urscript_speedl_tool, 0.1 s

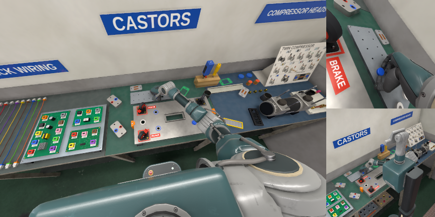R -54 708 503, -2 100 2, -70 -3 71, 16, tips 17 25 106, 17 68 107, 6 43 75, -10 40 66, -21 39 60. Base. Head -10 60. Camera 717, 1 87 49, 100 -1 0

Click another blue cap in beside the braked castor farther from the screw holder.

speedl(in_tool([0.002, 0.004, 0.003, 0.00, 0.00, 0.00]), a=5)
rq_move(223)
set_thumb([0.000, 0.000, 0.000])
set_index([-0.005, -0.018, -0.001])
set_middle([0.000, 0.000, 0.000])
set_ring([0.000, 0.000, 0.000])
set_little([0.000, 0.000, 0.000])
set_base([0.000, 0.000, 0.00])
set_head([0.00, 0.00])
